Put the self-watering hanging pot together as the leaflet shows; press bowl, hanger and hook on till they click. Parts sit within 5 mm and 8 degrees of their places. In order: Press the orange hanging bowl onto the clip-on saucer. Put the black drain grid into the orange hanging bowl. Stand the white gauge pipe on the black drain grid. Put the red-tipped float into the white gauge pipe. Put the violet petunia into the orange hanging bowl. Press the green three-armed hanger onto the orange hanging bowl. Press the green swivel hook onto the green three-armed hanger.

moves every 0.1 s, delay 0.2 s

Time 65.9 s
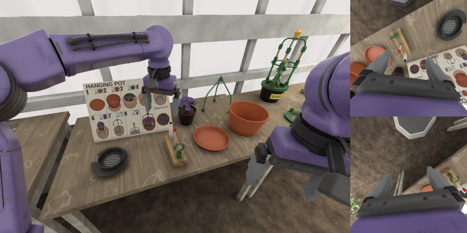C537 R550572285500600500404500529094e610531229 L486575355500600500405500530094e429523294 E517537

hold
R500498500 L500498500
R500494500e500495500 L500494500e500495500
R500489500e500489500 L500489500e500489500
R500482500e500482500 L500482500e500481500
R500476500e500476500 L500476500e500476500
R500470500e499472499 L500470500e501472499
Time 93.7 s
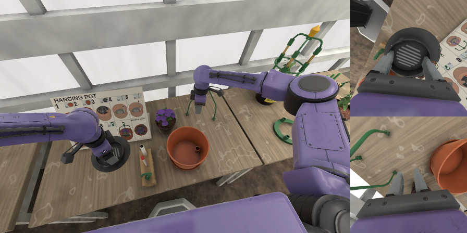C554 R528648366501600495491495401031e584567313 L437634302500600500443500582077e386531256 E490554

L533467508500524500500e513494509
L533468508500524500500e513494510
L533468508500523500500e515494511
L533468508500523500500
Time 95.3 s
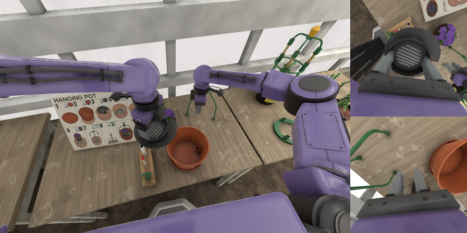C554 R528648366501600495491495401031e584567313 L482608313500600499547501588077e412530278 E490554

L541553510501524500500e536537533
L541555510501524500500
L540554510501523499500
L537551509501522499500
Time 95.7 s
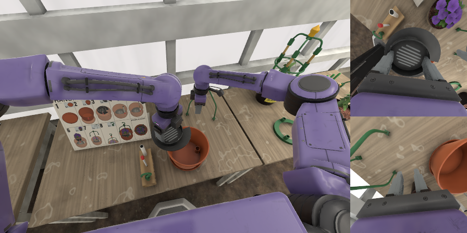C554 R528648366501600495491495401031e584567313 L495623316499600499569501572077e424541289 E490554

L531543507501518499500
L524533506501514499500
L514520504
L506510502501504500500
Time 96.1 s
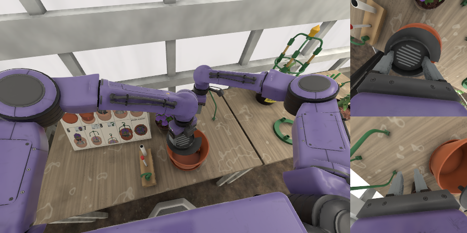C554 R528648366501600495491495401031e584567313 L507639319500600499584500554077e435553294 E490554

hold
hold
L500500500500500500500
hold
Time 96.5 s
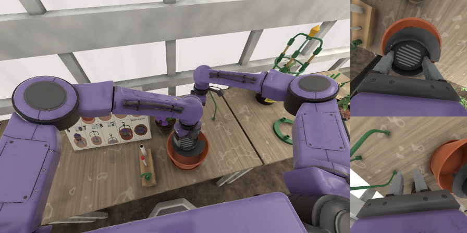C554 R528648366501600495491495401031e584567313 L510643320500600500587500549077e437554295 E490554

hold
L500505499e500507502
L501512498
L501524498
L501534498
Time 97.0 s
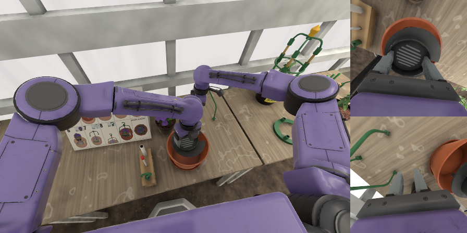C554 R528648366501600495491495401031e584567313 L510645320500600500587500549077e437556295 E490554

L500542499
L500545499
L499544500e505528503
L500540499500500499500
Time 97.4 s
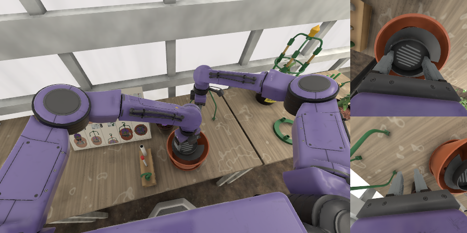C554 R528648366501600495491495401031e584567313 L510657319500600500587500549077e439563297 E490554

L500535500
L500530499
L500524500
L500519499
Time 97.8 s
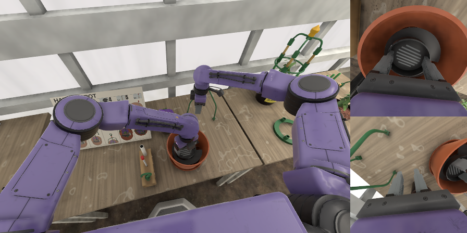C554 R528648366501600495491495401031e584567313 L510670319501600499587500549077e441571297 E490554

L500515500
L500511500
hold
hold
